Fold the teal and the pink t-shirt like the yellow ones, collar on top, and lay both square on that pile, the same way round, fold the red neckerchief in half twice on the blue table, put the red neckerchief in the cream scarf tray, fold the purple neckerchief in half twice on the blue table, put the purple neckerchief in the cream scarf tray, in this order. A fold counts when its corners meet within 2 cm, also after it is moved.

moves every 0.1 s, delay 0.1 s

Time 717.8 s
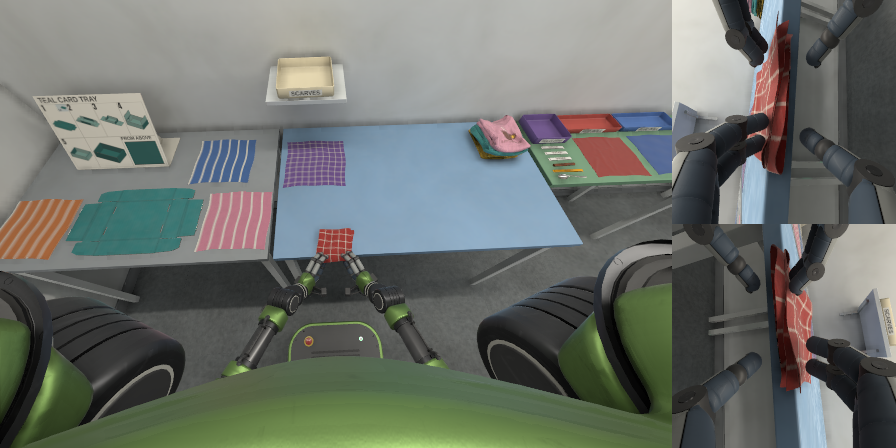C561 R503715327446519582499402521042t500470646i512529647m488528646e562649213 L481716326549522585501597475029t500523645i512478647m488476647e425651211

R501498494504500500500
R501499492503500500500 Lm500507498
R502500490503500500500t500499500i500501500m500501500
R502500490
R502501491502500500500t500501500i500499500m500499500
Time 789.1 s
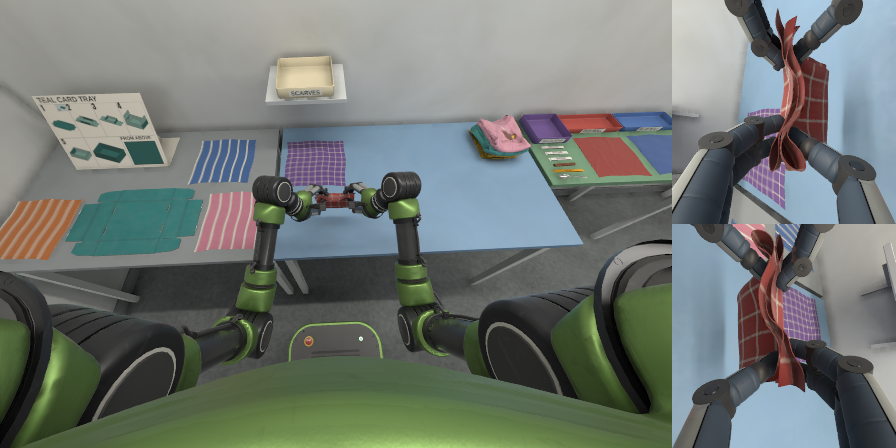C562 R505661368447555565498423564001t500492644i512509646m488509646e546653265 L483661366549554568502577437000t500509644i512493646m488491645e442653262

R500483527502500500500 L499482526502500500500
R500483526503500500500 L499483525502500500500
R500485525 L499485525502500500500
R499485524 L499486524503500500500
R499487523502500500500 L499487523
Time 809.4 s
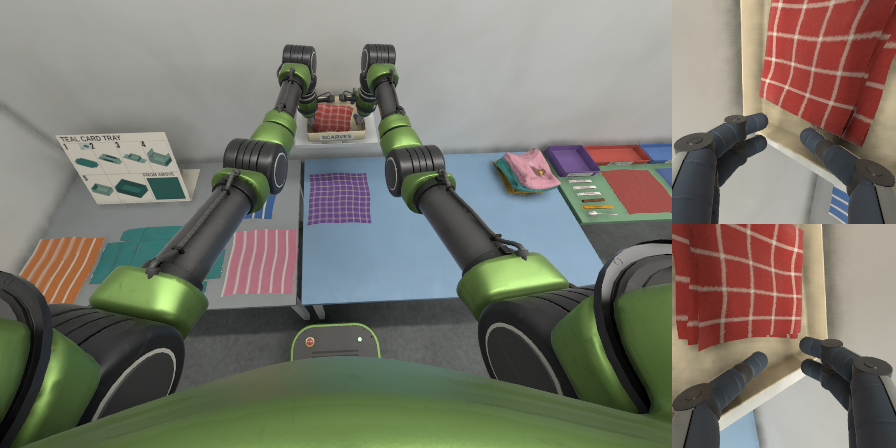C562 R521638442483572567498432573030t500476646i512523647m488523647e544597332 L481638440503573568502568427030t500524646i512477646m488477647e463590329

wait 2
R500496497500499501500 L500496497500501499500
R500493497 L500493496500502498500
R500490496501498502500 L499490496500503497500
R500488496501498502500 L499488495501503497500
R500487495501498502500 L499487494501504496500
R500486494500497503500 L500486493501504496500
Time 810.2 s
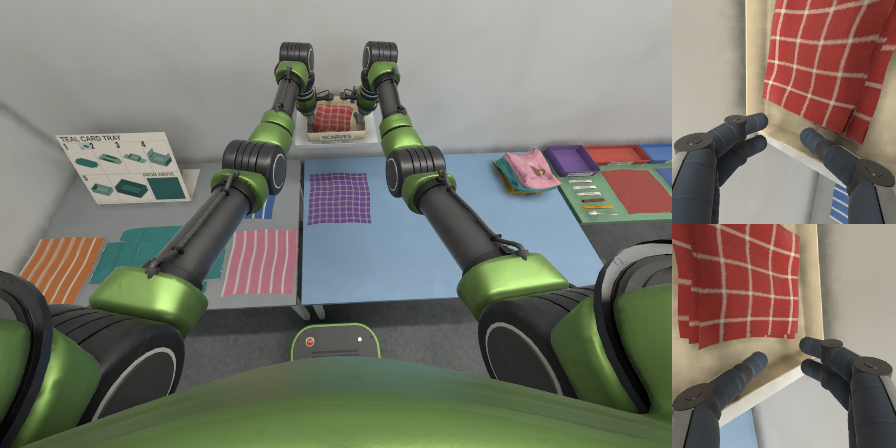C562 R521636442480572567498432573030t500476646i512523647m488523647e544597332 L481636440506573568502568427030t500524646i512477646m488477647e462591329

R501486492501497503500 L500487492501504495500
R501486491501496504500 L501486492501505495500
R501487490501496504500 L501487491501506494500
R500487490501495505500 L501488490502507493500
R500488488502494506500 L501488488502508492500
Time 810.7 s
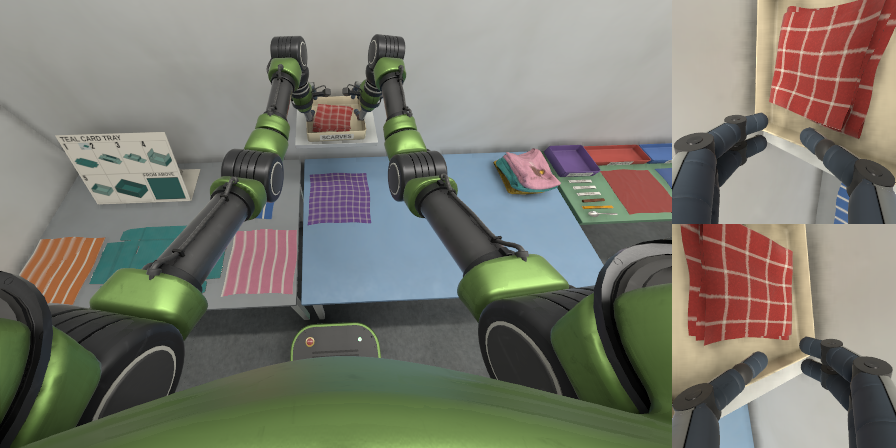C562 R521631440475570567498431572030t500476646i512523647m488523647e546600331 L482631438515571569502569428030t500524646i512477646m488477647e460596328

R500489487502493507500 L501489486503509491500
R500490485502492508500 L502490485503509491500
R500491484503492508500 L503491484503510491500
R499492482503492508500 L504492484503510491500
R499493482503492508500 L504493483503510491500
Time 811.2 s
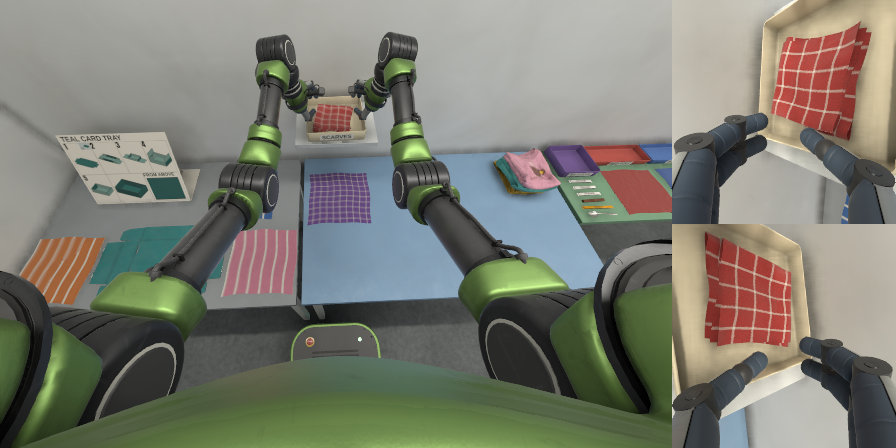C562 R521627435463566565498429570030t500476646i512523647m488523647e549605329 L483627434530566568502571430030t500524645i512477646m488477647e457603325

R499494482502492507500 L505494483503509491500
R499495483502493507500 L504496483503508492500
R499496484502494506500 L504496485502507493500
R499497486502495505500 L503497487502506494500
R500498490 L503497490
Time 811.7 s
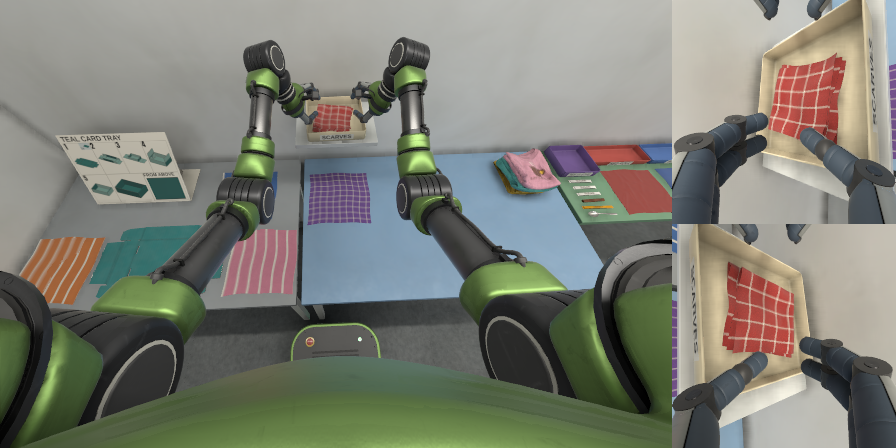C562 R520625429450559563498426568030t500476646i512523647m488523647e552612325 L485625428545560566502574432030t500524645i512477646m488477647e453610321

R500498494
hold
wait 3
L499499499
L500499500
hold
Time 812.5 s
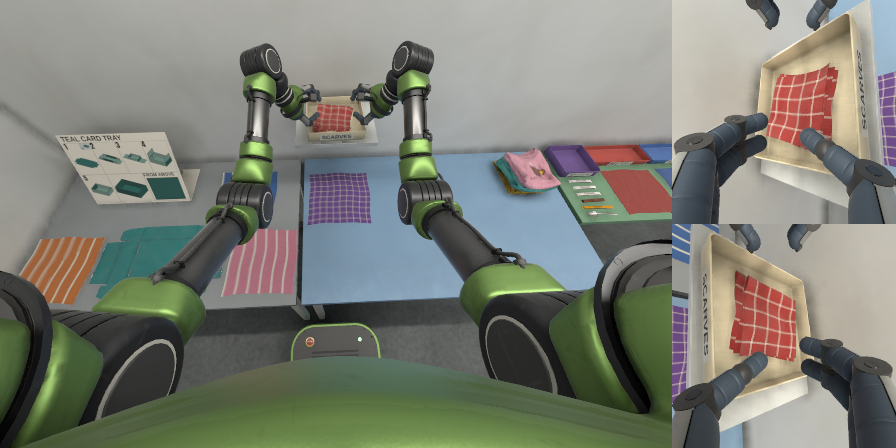C562 R520625427447557562498426567030t500476646i512523647m488523647e553614324 L486625426550557565502574433030t500524645i512477646m488477647e452612320

L500499500
hold
hold
hold
R500499492501500500500 L500499492502500500500
R501500486503500500500 L500500486503500500500
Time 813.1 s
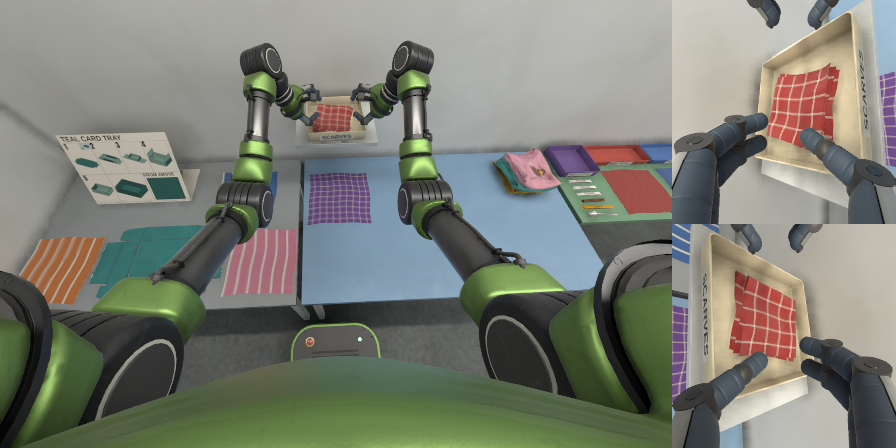C562 R520625427447557562498426567030t500476646i512523647m488523647e553614324 L486625426550557565502574433030t500524645i512477646m488477647e452611321

R501501479505500500500 L500501479505500500500
R502501475506500500500 L500501475505500500500
R502502473506500500500 L499502473506500500500
R502503472507500501500 L499503472507500500500
R503505472507500501500 L499505472508500500500
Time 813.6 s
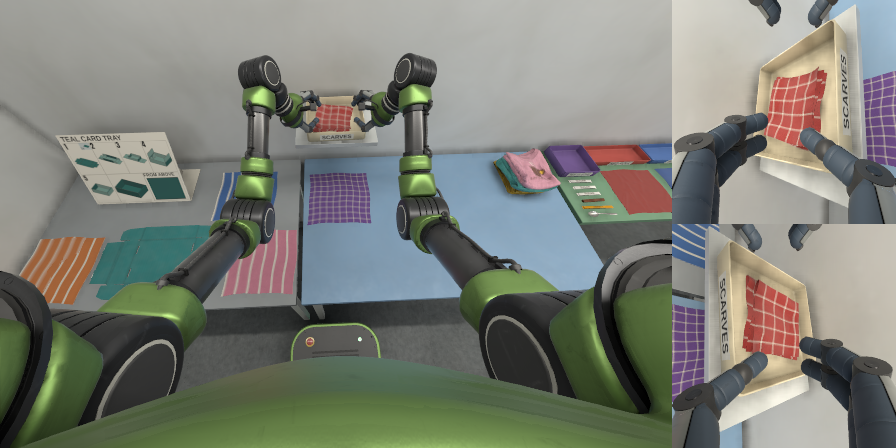C562 R520625419447553566498421562030t500476646i512523647m488523647e554622318 L486625418549553569502578438030t500524645i512477646m488477647e452620315

R503506472508499501500 L500507471508500500500
R503507471508499500500 L500508471508500500500
R503509471508500500500 L499509471508500500500
R503510471507500500500 L499510471507500500500
R504512472506500500500 L498511472506500500500
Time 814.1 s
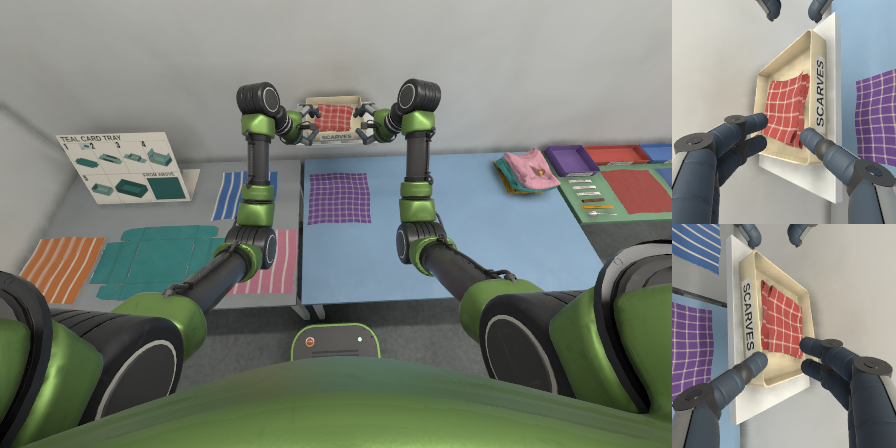C562 R522628409446546571499415553030t500476646i512523647m488523647e555633307 L485628408549546574502585447030t500524645i512477646m488477647e452632303

R504514472 L498514472
R504518473 L498518473
R504523473500500500500 L498524473500500500500
R505529474498500500500 L498529473498501500500
R506534474496500500500 L498535474496501500500
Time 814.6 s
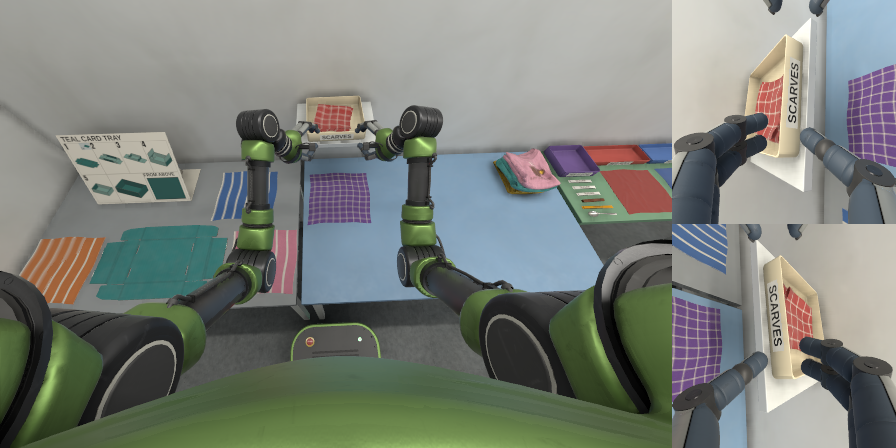C562 R523635399446543573498413550030t500476646i512523647m488523647e555641295 L485635398549543576502587450030t500524645i512477646m488477647e451640292

R506539476494500500500 L498539475494500500500
R506542478492500500500 L498543478492500500500
R506545481491500500500 L497544481491500500500
R506545485490500500500 L497545485490500500500
R506545489490500500500 L497545489490500500500
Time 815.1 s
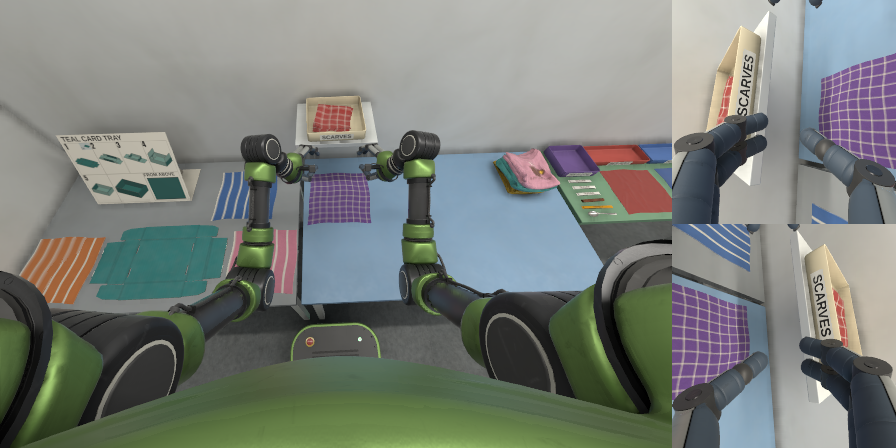C561 R522656392446549569498418557030t500476646i512523647m488523647e553652287 L480656391549549572502582443030t500524645i512477646m488477647e447651284

R505546492490500499500 L497546492490500500500
R506547494490500499500 L497547493490500500500
R506549495490500499500 L497549494490500500500
R507550495490500500500 L497550495490500500500
R506550495491500500500 L497550496491500500500
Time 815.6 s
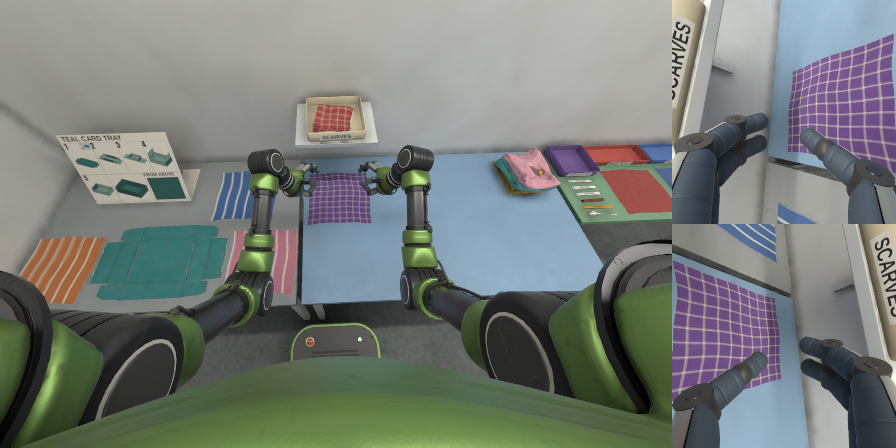C562 R528669388447558561498427568030t500476646i512523647m488523647e557648283 L483669387550558564502573432030t500524645i512477646m488477647e450647280

R506550496492500500500 L496550496492500500500
R505548497493500499500 L497548497493500500500
R504546497493500499500 L497546497493500500500
R503542498494500499500 L498542498494500500500
R502539499494500500500 L498539498494500500500
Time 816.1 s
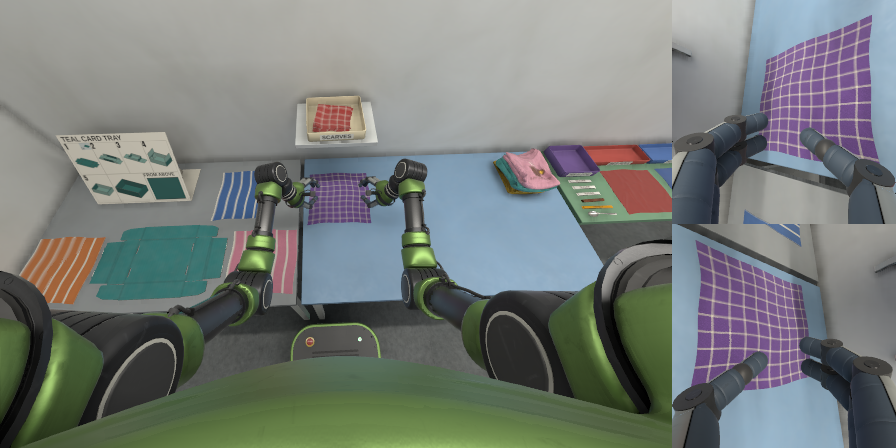C562 R530689387447565555498434575030t500476646i512523647m488523647e558648283 L482689386550565558502566425030t500524645i512477646m488477647e449647280

R501535499495500500500 L499535499495500500500
R500532499496500500500 L500532500496500500500
R500530499496500500500 L500530500496500500500
R500528500 L500528500497500500500
R500526501497500499500 L500526500497500500500
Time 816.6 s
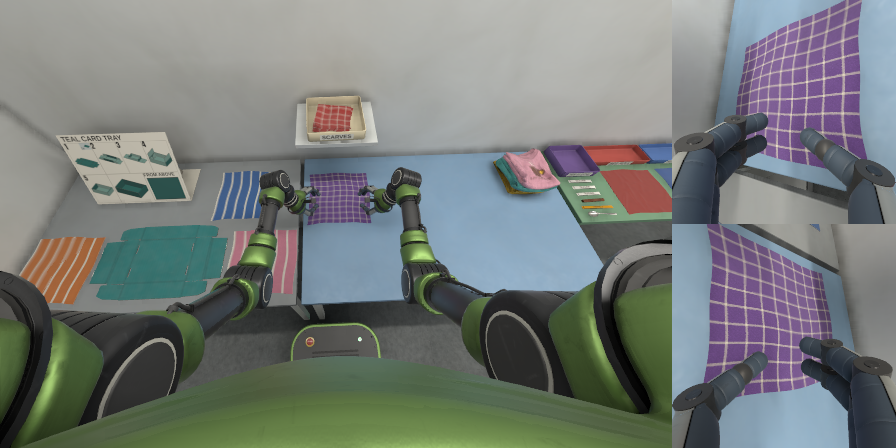C562 R530702387446568550498439579030t500476646i512523647m488523647e558647286 L482703386550568553502561421030t500524645i512477646m488477647e449645283

R500524501 L500524500
R499522500498500499500 L500522500498499500500
R500520500498500500500 L500520500498500500500
R500517501498500500500 L500517501498500500500
R500516501498500500500 L500515501498500500500
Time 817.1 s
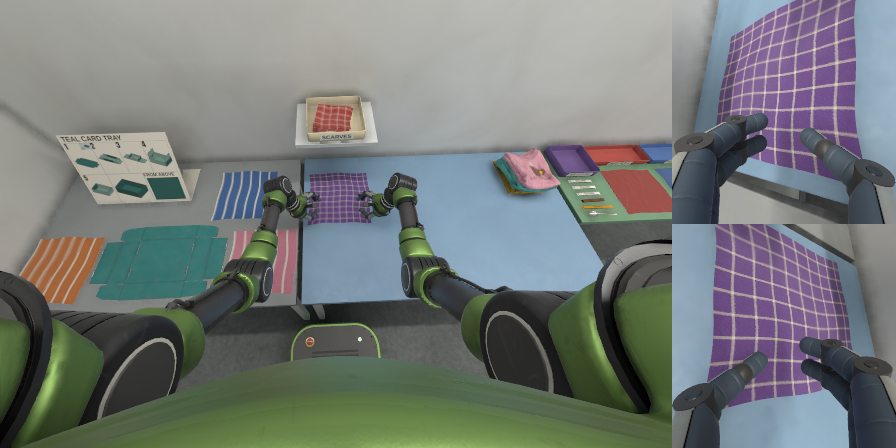C562 R530712387447570548497442581030t500476646i512523647m488523647e558645289 L482712386550570551502558419030t500524645i512477646m488477647e449644287

R500514501498500500500 L499514501498500500500
R500512501498500500500 L499513501498500500500
R500509500 L499510501
R500508499 L500508500
R500506499 L500506499
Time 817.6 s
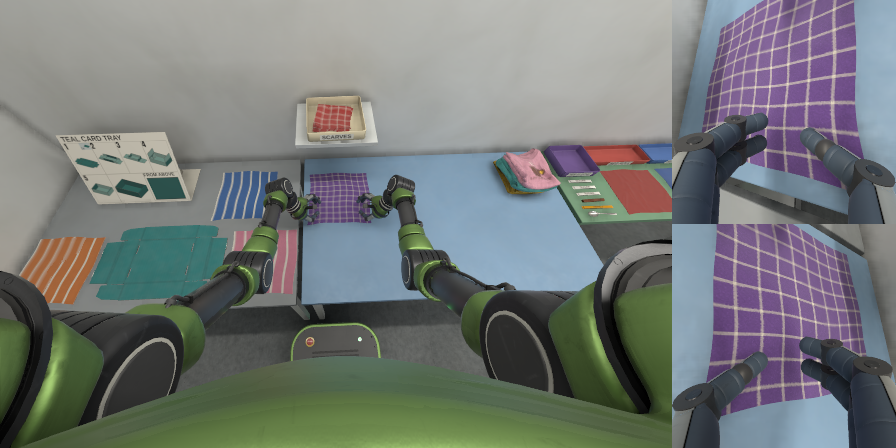C562 R530717388447571546497444583030t500476646i512523647m488523647e558643293 L481718387550571549502556417030t500524645i512477646m488477647e449641291

R500505499 L500505499
R500505499 L500505499
R500506499 L500505499
R499506499 L500506499
R499505499 L500505499
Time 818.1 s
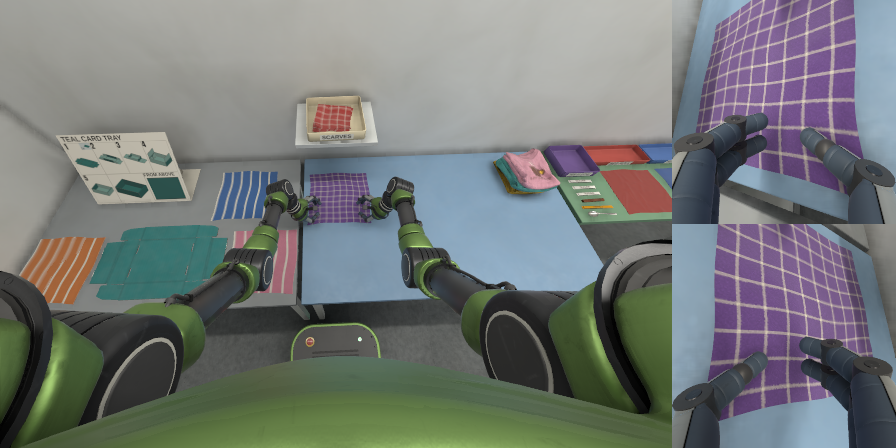C562 R530720388447571546497444583030t500476646i512523647m488523647e558642294 L482720387550571549502556417030t500524645i512477646m488477647e449640293

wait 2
R500501499
Lt500502501
Lt500503501
Rt500498501
Rt500497501 B499500500
Lt500504501 B493497500
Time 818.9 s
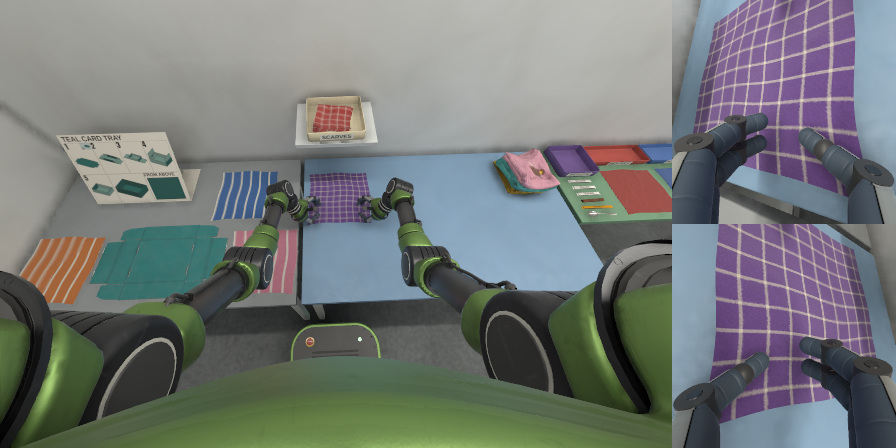C561 R527726390447571546497444583028t500478645i512523647m488523647e555647298 L478726389550571550503556417028t500522645i512477646m488477647e446645295

B481492500
Rt500495501 Lt500505501 B467486500
Lt500507502 B455480499
Rt500493502 Lt500509502 B447477499
Rt500493502 B442475499
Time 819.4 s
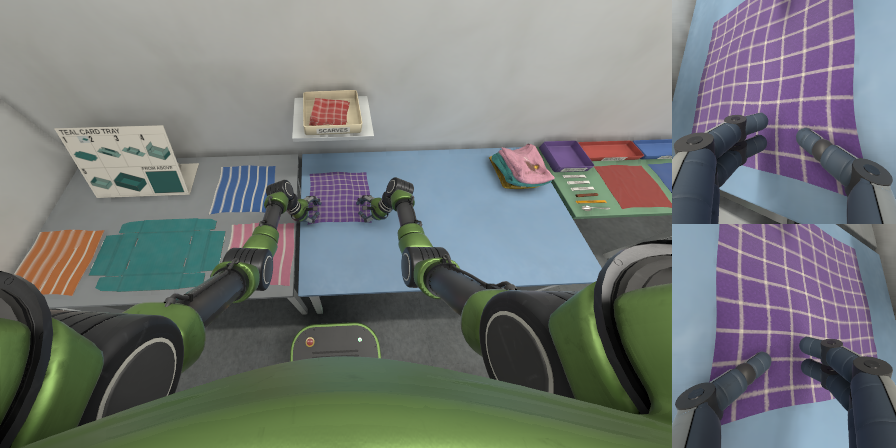C562 R529721384447571546498444583027t500479645i512523647m488523647e557642290 L480721383551571549502556417027t500521645i512477646m488477647e448640288

Rt500494501 Lt500507501 B442475500
Rt500494501 B446476500
B454480500
B464485499
B477490499
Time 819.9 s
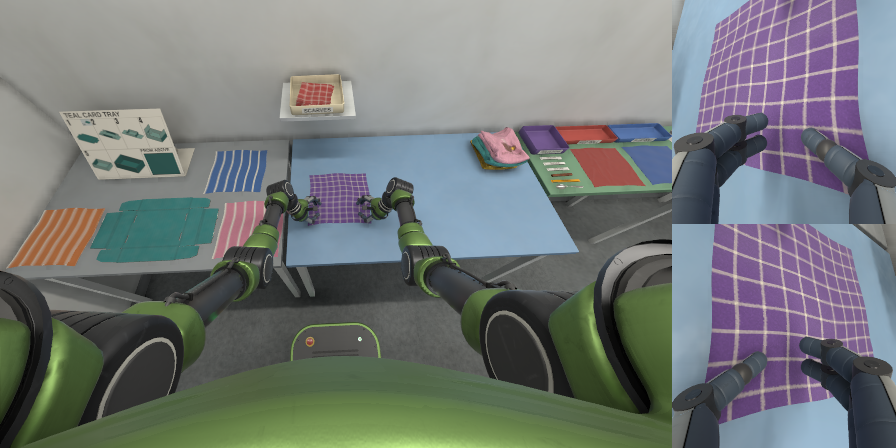C561 R532720389447570547498444583030t500475646i512523647m488523647e559641297 L483720389550571550502557418031t500525645i512477646m488477647e450639296

hold
Lt500504501
Rt500497500 Lt500503501
hold
Lt500503501
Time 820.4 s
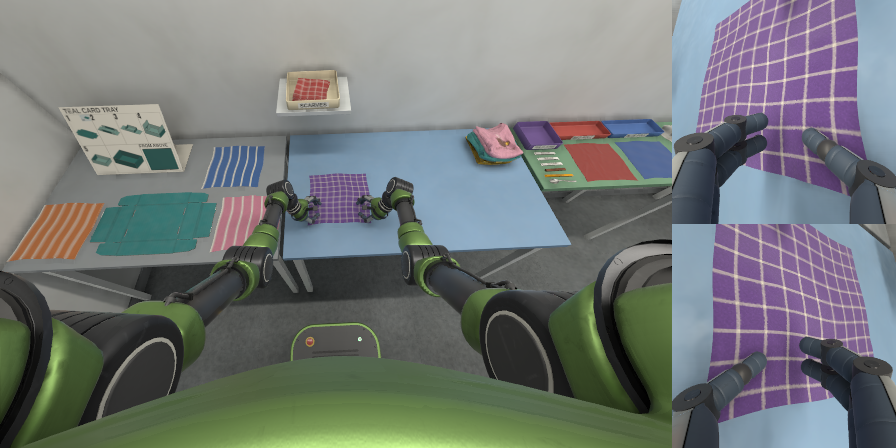C561 R529720392447571547498444583030t500475645i512523647m488523647e556641300 L480720391551571549502556417031t500525645i512477646m488477647e447638298

hold
hold
R500499499 L500499499
R499499496t500495502 L499499496
R499499493 L499499493t500504502
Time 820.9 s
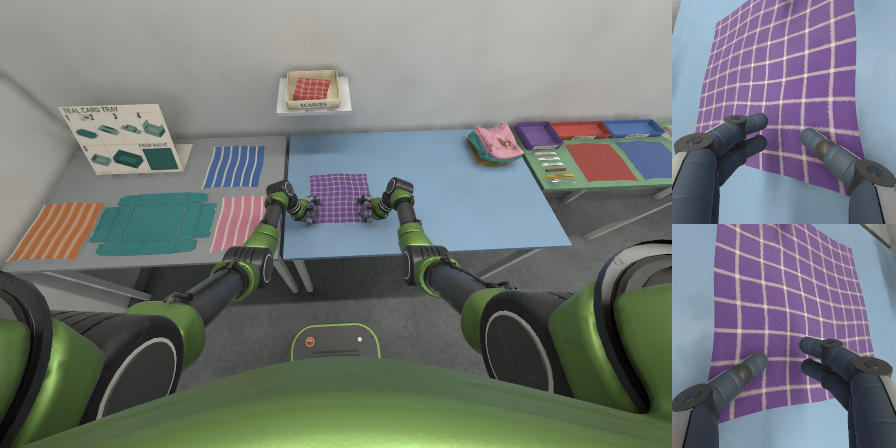C561 R529720391447571547498444583030t500476645i512523647m488523647e557641298 L481720391551571549502556417030t500524645i512477646m488477647e448639297

R498500489 L498500489
R498500486 L498500486
R497500484t500496501 L497500484
R497501483t500497501 L497500482
R497501481 L497501481t500503500
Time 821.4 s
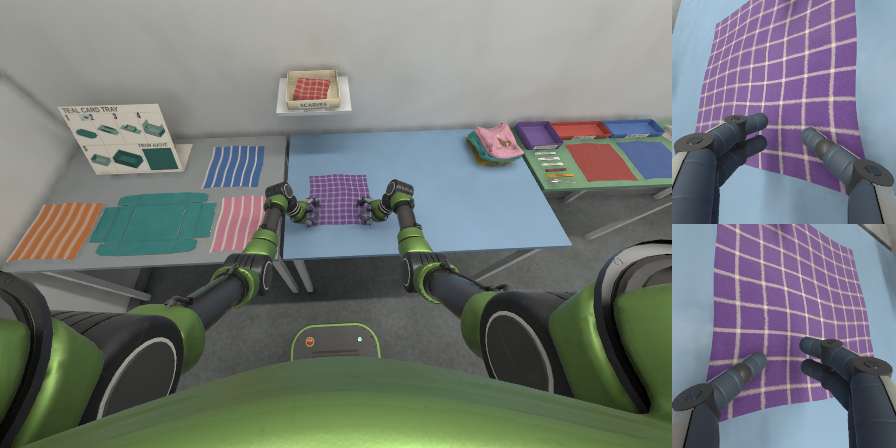C561 R529720388447571547498444583031t500475646i512523647m488523647e556643294 L480720387551571549502556417030t500525646i512477646m488477647e447641293

R496501480 L497501480
R496500478 L496501478
R496500477 L496500476t500503500
R496500476 L496500475
R496500476t500497500 L496500475
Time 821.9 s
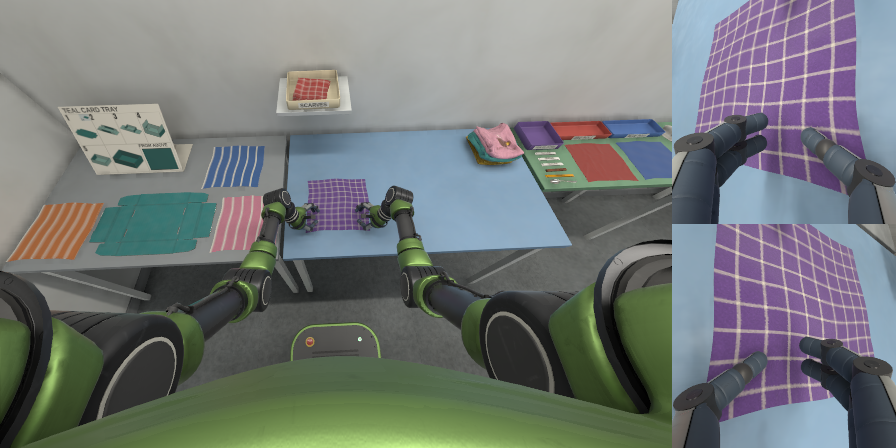C561 R527720381447571547498444583030t500476646i512523647m488523647e556647286 L479720380551571549502556417030t500524646i512477646m488477647e447646284

R496501475 L496500475
R495501475 L495500475t500502500
R495500474 L495500474
R495500474 L495500474
R495500475 L496500475t500501500
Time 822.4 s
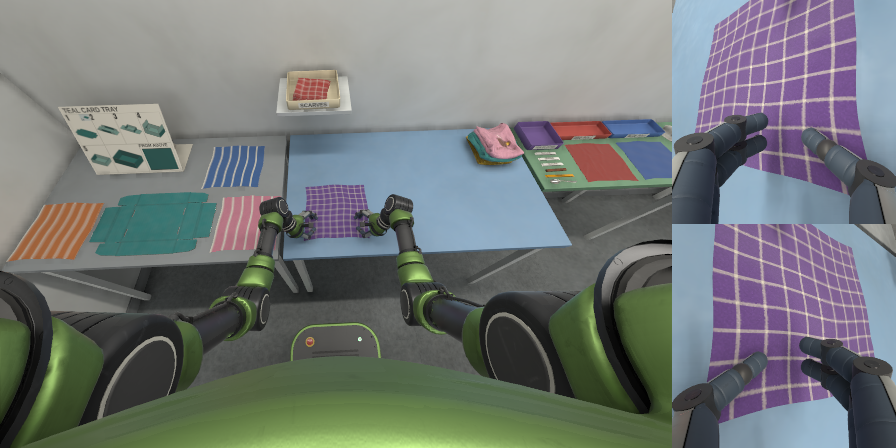C561 R526720372447571547498444583030t500476645i512523647m488523647e555650276 L477720371551571549502556417031t500525645i512477646m488477647e446650274

R496500476 L496500476
R496500477 L496500477
R496500478 L496500478
R496500479 L497500480t500501501
R497500481 L497500482t500501501
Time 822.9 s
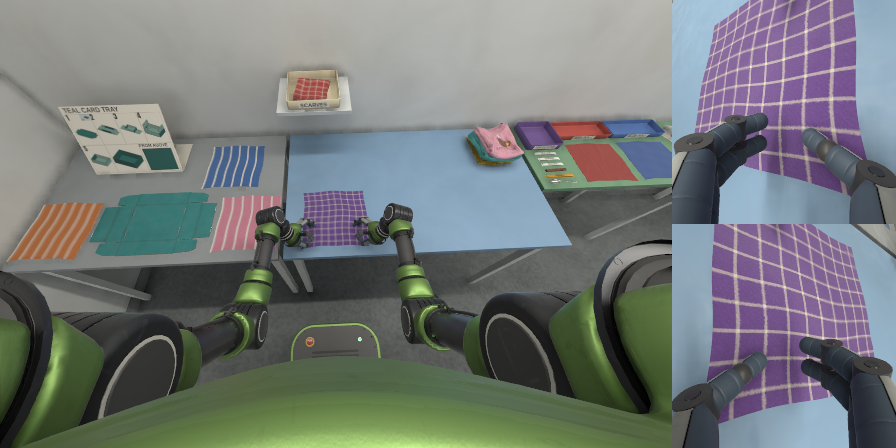C561 R524720363447571547498444583031t500475645i512523647m488523647e555653267 L475720362551571549502556417031t500525645i512477646m488477647e445652265

R497500483t500498501 L497500483
R497500484 L497500485
R497500486 L498500486t500501500
R498500488t500498500 L498500489
R499500492 L499500492
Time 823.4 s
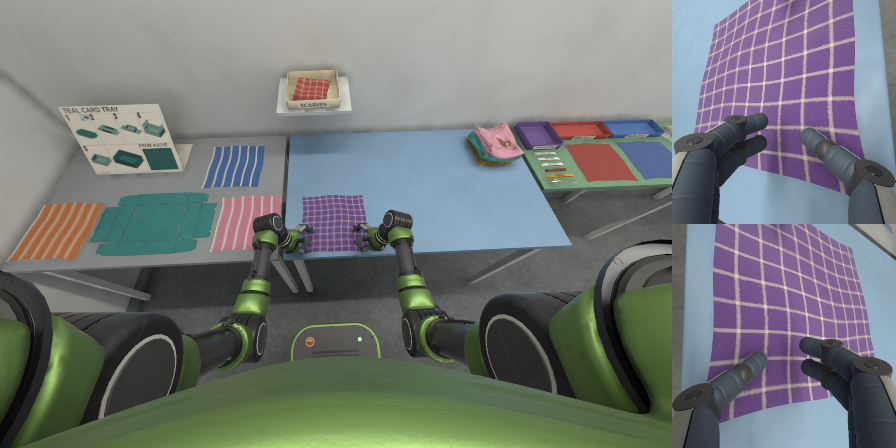C561 R523720357447571547498444583030t500476646i512523647m488523647e555654261 L474720356551571549502556417030t500524646i512477646m488477647e445653259

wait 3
L500499499
hold
R500498499 L500498499
R500496499 L500496499
R500493499t500499501 L500493499
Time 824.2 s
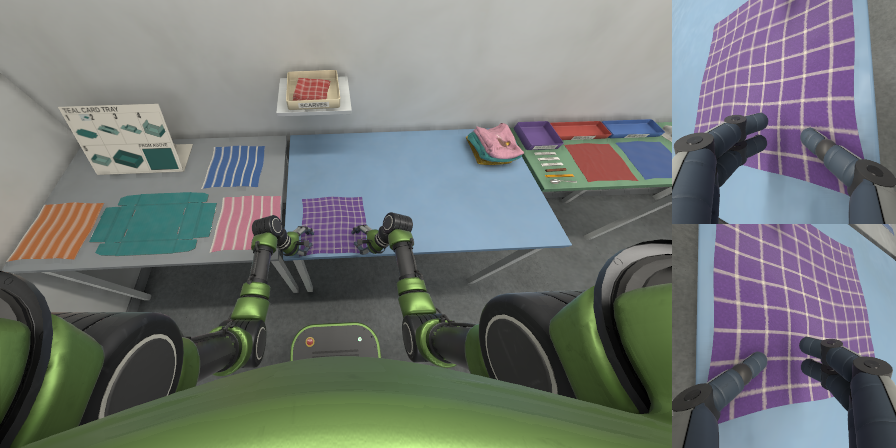C561 R523720355447571547498444583031t500475645i512523647m488523647e555654259 L474720354551571549502556417030t500524645i512477646m488477647e445654257

R500491498t500501500 L500491498t500499500
R500491498 L500490498t500499500
R500491497 L500491497
R500491496t500499500i500502500m500502500 L500491495t500501500i500498500m500498500
R501491493t500499500 L499492493
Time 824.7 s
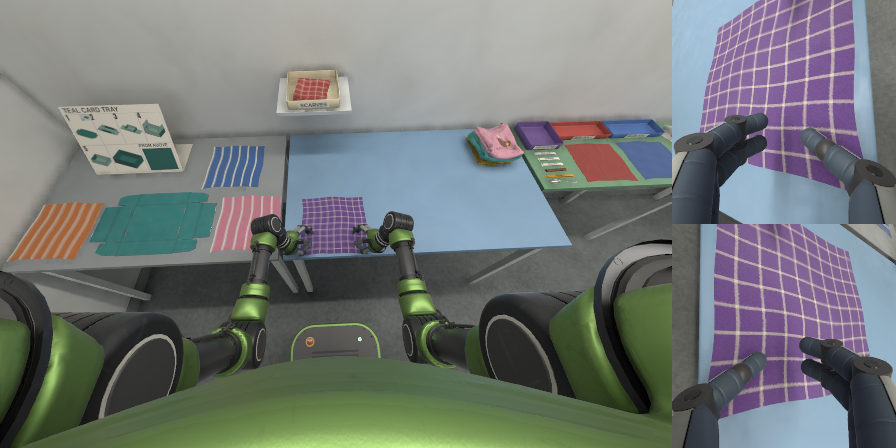C561 R523717355447571547498444583031t500475646i512523647m488523647e555654258 L474717354551571549502556417030t500524646i512477646m488477647e445654256

R502491489501500500500t500497500i500504500m500503500 L498492488501500500500t500503500i500497500m500497500
R504492484502500500500 L497492484t500503500
R505493479t500496500i500504500m500504500 L496492480502500500500t500504500i500496500m500496500
R507494477502500500500 L496493477502500500500i500497500
R507496477502500500500t500496500i500504500m500505500 L495495476503500500500t500504500i500496500m500495500
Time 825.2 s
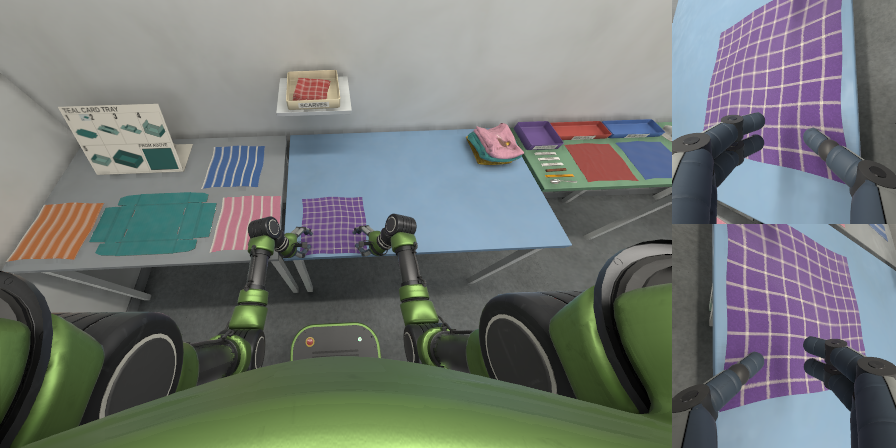C561 R524714351447570548498443582037t500472646i512527647m488526647e555654253 L473714350551571550502557418037t500528646i512474647m488474647e445654250

R507497480503500500500 L495498477i500497500
R507499482t500495500i500505500m500505500 L495500479502500500500t500505500i500495500m500495500
R507502483 L495502481
R506504485501500500500t500495500i500505500m500505500 L495503482501500500500t500505500i500495500m500495500
R506505486501500500500 L495505485t500504500i500496500
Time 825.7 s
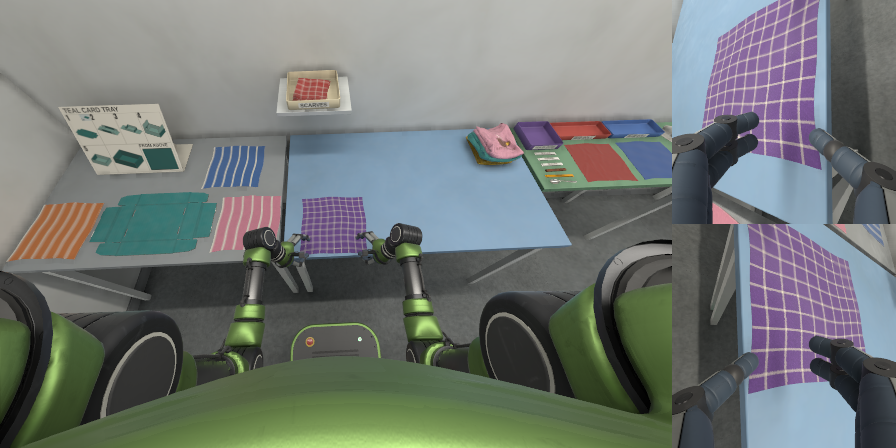C561 R526713343447569550498441581049t500466646i512532647m488532647e555654244 L471713342551569552502559419048t500533646i512468647m488468647e445654241

R505505490t500496500i500504500m500504500 L496506487501500500500t500504500i500495500m500496500
R504507493 L497507492t500503500i500497500
R502508496t500497500i500503500m500503500 L498508495t500503500i500497500m500497500
R501510498 L499509498
R500511499t500498500i500503500m500502500 L499511499t500502500i500498500m500498500
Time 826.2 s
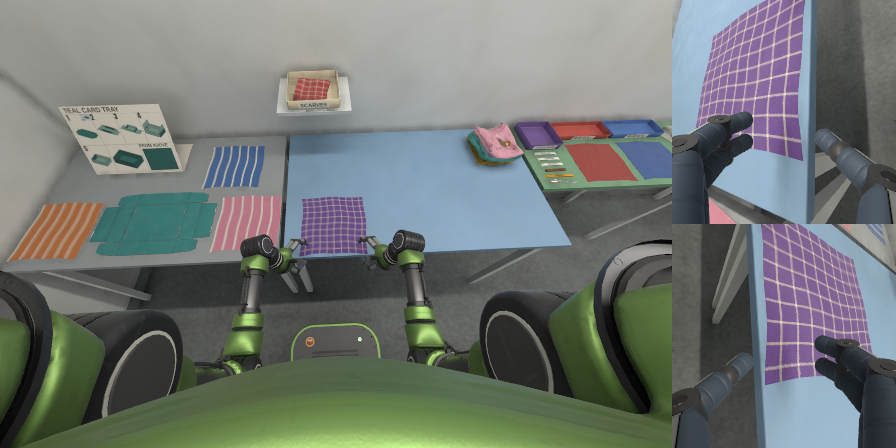C561 R528716340447569550498440580058t500462646i512537647m488537647e555654241 L470716337551569552502560420058t500538646i512463647m488463647e446654237

R500512500 L500512500m500498500
R500513501t500498500m500502500 L500513501t500502500i500498500m500498500
R500513501 L500513501
R500511501 L500511501
R500507500 L500508501
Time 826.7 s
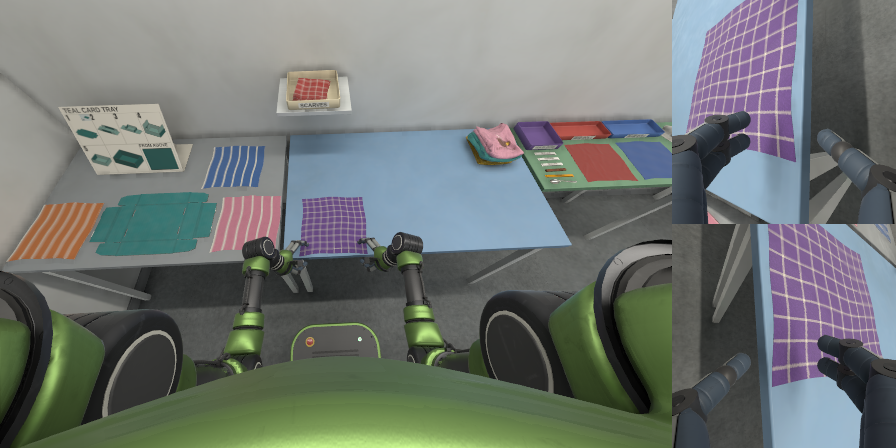C561 R528720340447569550498440580063t500459646i512539647m488539647e555654242 L470720338551569552502560420063t500541646i512461647m488461647e446654238

Ri500501500
L500501500
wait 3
R500500500
R500500501 L500500500
R500500502
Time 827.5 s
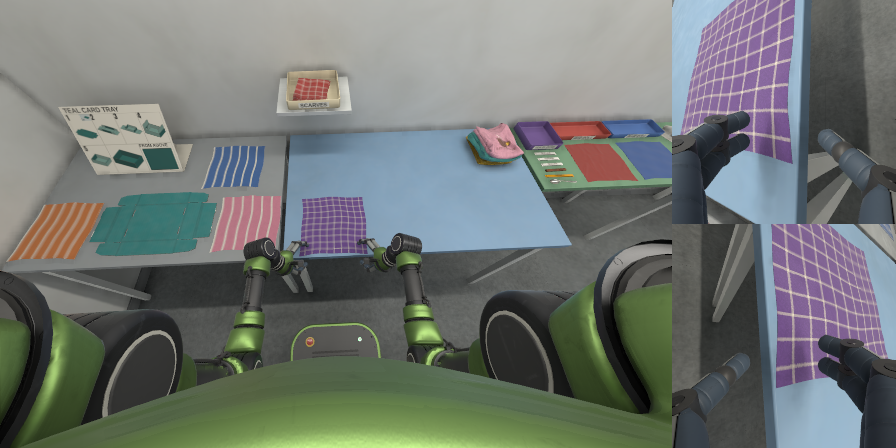C561 R528722340447569550498440580064t500459646i512540647m488540647e555654242 L470722338550569552502560420063t500541646i512460647m488460647e445654239

hold
hold
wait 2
R500501499 L500500500
R500502499t500501500i500499500 L500502500
R500504500 L500504500499500500500
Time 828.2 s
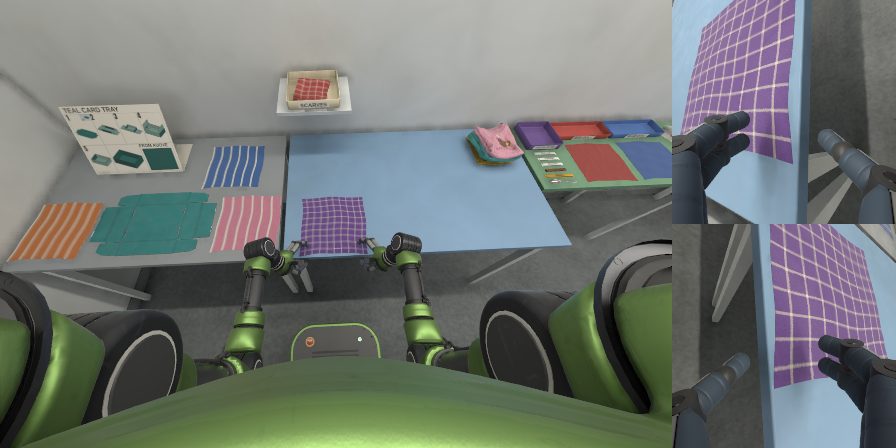C561 R528723341447569550498440580064t500459646i512540647m488540647e555654243 L470723338550569552502560420063t500541646i512460647m488460647e445654239

R500505500m500499500 L500505500
R500507501 L500506501
R500507501t500501500 L500507501t500499500
R500508501 L500508501
R500508501i500499500 L500508500
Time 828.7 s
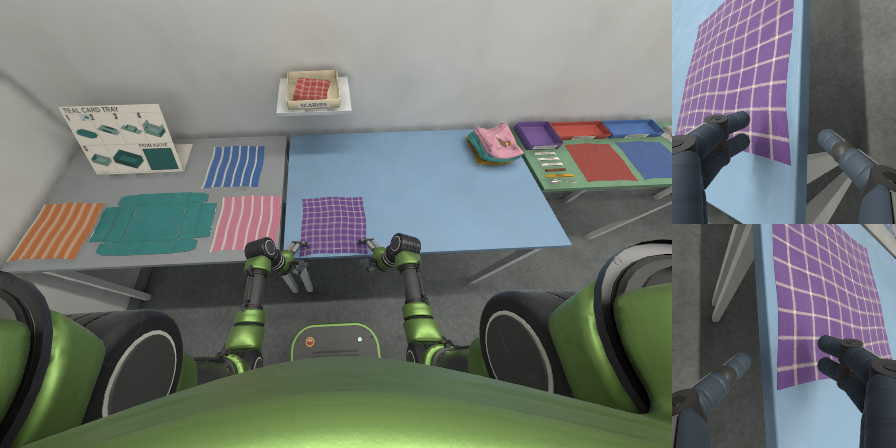C561 R528725341447569550498440580062t500460646i512539647m488539647e555654244 L470725339551569552502559419063t500541646i512460647m488460647e445654241

R500508500 L500507500499500500500
R500507500 L500507500
R500506500 L500506501
R500504500 L500504501
Rt500504499i500497499m500497499 L500502500t500496500i500503500m500503500
